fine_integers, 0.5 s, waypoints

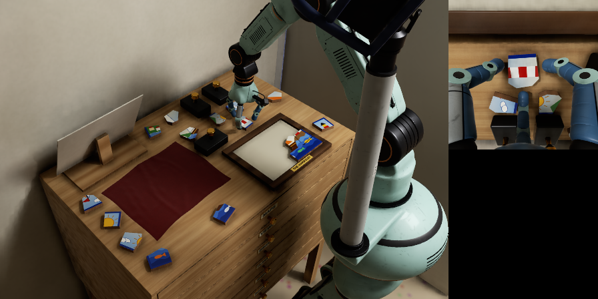R 482 -4 25, -1 0 -100, 51 86 0, 60, tips 0 -38 147, 33 19 147, -33 19 146. Base. Camera -338 895 1027, 52 -51 -69, -70 -71 0
48196,-376,2549,-8194,-30226,9,6029,0,-3847,14682,3276,1922,14658,-3277,1923,14648,0,0,0

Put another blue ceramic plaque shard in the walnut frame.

48199,-376,1844,-8196,-30237,6,5794,0,-3546,14685,3029,1778,14655,-3037,1774,14647,-16,-11,-2
